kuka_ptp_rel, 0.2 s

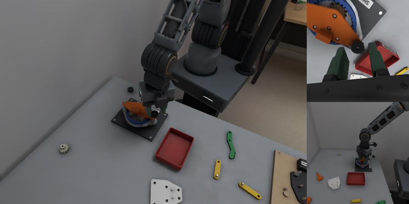R joints -6 16 120 0 44 129, 438 42 102, 0 0 -100, -85 53 0, 38. Torso joints 450. Base. Camera 758 279 566, -54 -41 -74, -65 76 5

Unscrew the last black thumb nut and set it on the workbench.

PTP_REL {A1 -0.04, A2 0.16, A3 0.02, A4 -0.03, A5 -0.16, A6 0.12}
GRIP(35.0)
